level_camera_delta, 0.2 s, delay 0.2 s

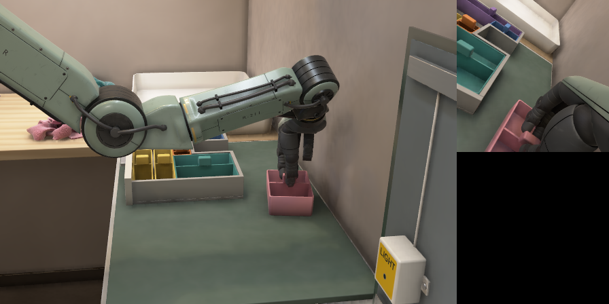R 133 454 1029, 0 100 0, 2 0 100, 14, tips 20 38 148, 31 71 150, 8 71 150, -13 49 80. Base. Camera 528, 0 37 93, 100 -1 0

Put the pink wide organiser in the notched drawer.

R500500500500500500496t500501500i500493500m500497500r500500500 B500500500
